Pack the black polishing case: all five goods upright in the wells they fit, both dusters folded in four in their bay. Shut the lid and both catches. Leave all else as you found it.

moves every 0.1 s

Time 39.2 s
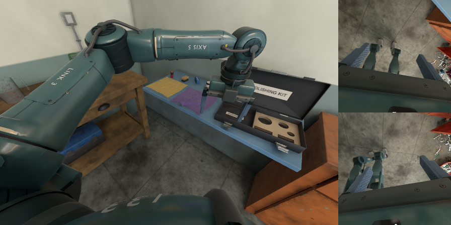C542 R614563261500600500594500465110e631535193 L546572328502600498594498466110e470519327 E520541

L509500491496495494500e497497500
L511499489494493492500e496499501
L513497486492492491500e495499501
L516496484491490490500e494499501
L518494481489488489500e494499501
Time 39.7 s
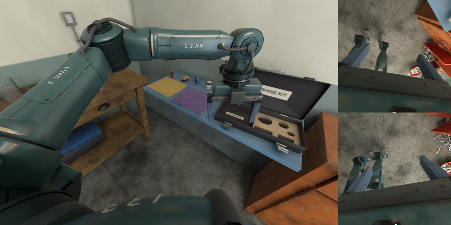C542 R614563261500600500594500465110e631535193 L552571321517598488596481480110e468518327 E520541

L520492479487486487500e492498501
L521488478484484487500e491498501
L521484477481483487500e491497501
L522480478479481487500e490497501
L523476479477479486500e489499502
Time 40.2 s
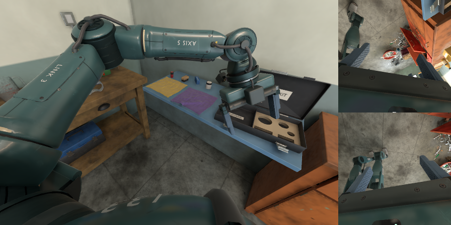C542 R614563261500600500594500465110e631535193 L563563310545584469589459519110e463517328 E520541

L523472480474477487500e488500502
L521467484470476488500e488498501
L520463489468475488500e487499501
L518460495466474488500e486499501
L516459500463474489500e486499501
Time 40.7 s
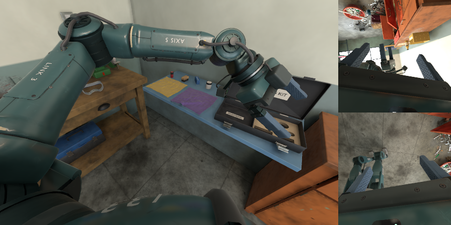C542 R614563261500600500594500465110e631535193 L574545302578549460558469575110e457516328 E520541

L513459508460474490500e486499501
L509460516458473490500
L504463525457472490500
L498467531455472490500
L491471536450473491500
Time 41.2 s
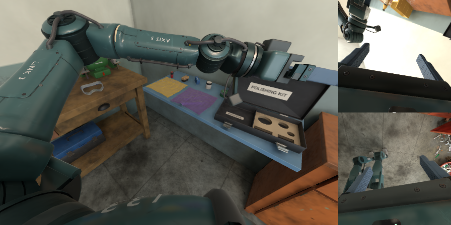C542 R614563261500600500594500465110e631535193 L578525312598509484512534593110e449515328 E520541

L482477535442474492500
L475486529436478493500e477501498
L469495527436480494500
L461499541444477493500
L446501569457468494500e461509495
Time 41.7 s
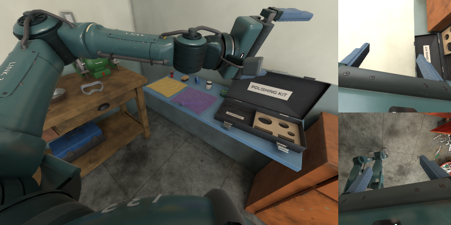C542 R614563261500600500594500465110e631535193 L563519330597501525496599513110e435515327 E520541

L427507590468461497500e455514492
L412517590473460501500e452516488
L404526575473462504500e454517485
L400534555472465506500e457517482
L401540536471469508500e459515479
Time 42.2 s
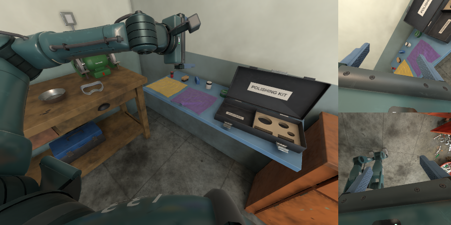C542 R614563261500600500594500465110e631535193 L517529371560531574505590458110e411524320 E520541

L405543518471474508500e462513476
L411542502471478508500e465513475
L418540488471481508500e469513475
L427536478472485507500e473513475
L435531470473489506500
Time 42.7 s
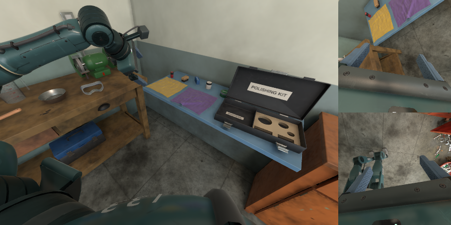C542 R614563261500600500594500465110e631535193 L472551370525575562519559421110e392532307 E520541

L443526464474493506500
L450521461476497506500
L457516461479499505500
L464512462481501504500
L470508464483502502500
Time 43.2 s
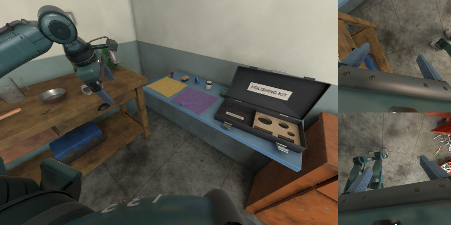C542 R614563261500600500594500465110e631535193 L446561349514595527521524405110e382536293 E520541

L475506468485503502500
L480504472487503501500
L484502477490502501500
L488500482492502500500
L492500487494502500500
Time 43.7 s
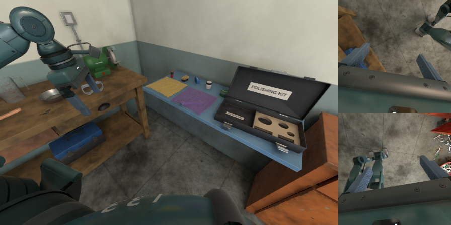C542 R614563261500600500594500465110e631535193 L436563335514599505516503401110e378539286 E520541

L496500493
hold
L500500500
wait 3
R498501501500501501500
R494501502501502503500
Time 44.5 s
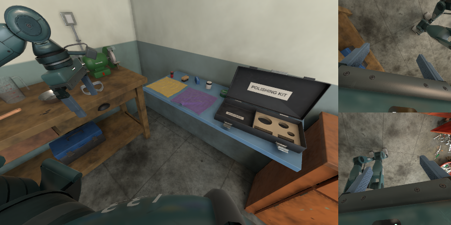C542 R613563261499600500594501465110e631535193 L435563333514599502515500401110e378539285 E520541

R490502503502503506500
R485502505502505509500
R481502507502506511500
R477501508502508513500
R473500508502510516500
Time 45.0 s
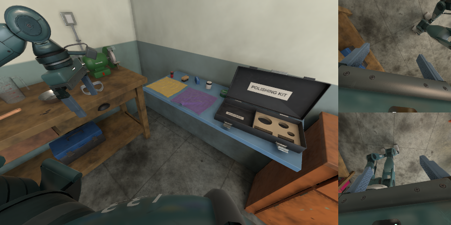C542 R605564264483598504588517456110e631536193 L435563333514599502515500401110e378539285 E520541

R469497509501512519500
R466494511500514522500
R464490512499516524500
R462486512497518527500
R461480513494520530500
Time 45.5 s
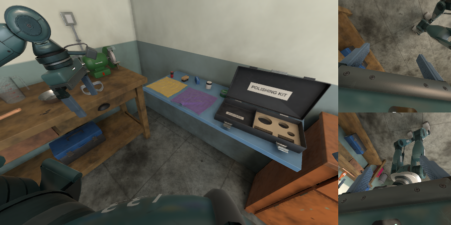C542 R586560270447584513559548435110e631537193 L435563333514599502515500401110e378539285 E520541

R462474515491522533500
R466467517487523536500
R471462519484524539500
R478457522480524541500
R487454524476524544500
